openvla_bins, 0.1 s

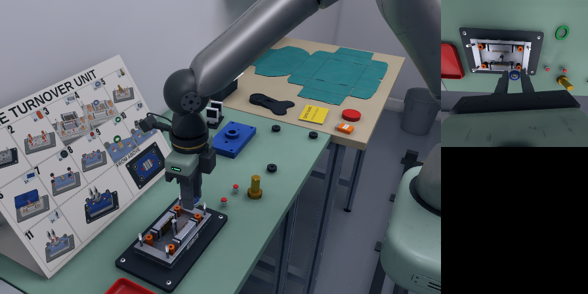R -55 98 786, 0 84 54, 35 -51 79, 25. Base. Camera 1467, 1 -84 -54

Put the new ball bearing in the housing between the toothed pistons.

120 134 126 128 134 132 35 128 128 128
